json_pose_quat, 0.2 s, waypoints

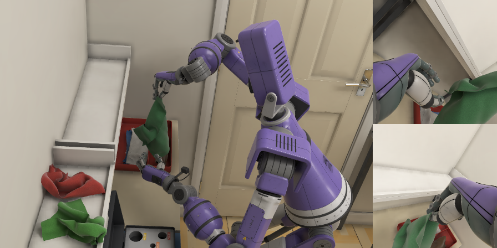R 528 -84 408, 27 3 -96, 82 -53 21, 0, tips 15 39 125, 25 47 125, 6 50 127, -10 43 56. L 514 31 207, 33 -94 -5, -94 -33 -4, 30, tips 15 -24 124, 24 -69 126, 6 -69 126, -10 -40 66. Base. Camera 242 1267 1305, 10 -80 -59, -98 -19 9
{"right": {"position": [0.528, -0.084, 0.408], "rotation": [0.051, 0.867, 0.480, 0.125], "gripper": 0.000, "thumb": [0.015, 0.039, 0.125], "index": [0.025, 0.047, 0.125], "middle": [0.006, 0.050, 0.127], "ring": [-0.010, 0.043, 0.056]}, "left": {"position": [0.514, 0.031, 0.207], "rotation": [0.387, 0.585, -0.429, 0.569], "gripper": 0.030, "thumb": [0.015, -0.024, 0.124], "index": [0.024, -0.069, 0.126], "middle": [0.006, -0.069, 0.126], "ring": [-0.010, -0.040, 0.066]}, "base": [0.000, 0.000, 0.000]}

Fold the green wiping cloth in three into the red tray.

{"right": {"position": [0.525, -0.084, 0.408], "rotation": [0.057, 0.891, 0.434, 0.122], "thumb": [0.017, 0.062, 0.115], "index": [0.021, 0.039, 0.122], "middle": [0.005, 0.037, 0.119], "ring": [-0.010, 0.042, 0.056]}, "left": {"position": [0.515, 0.026, 0.206], "rotation": [0.383, 0.582, -0.402, 0.594], "index": [0.024, -0.070, 0.126]}}
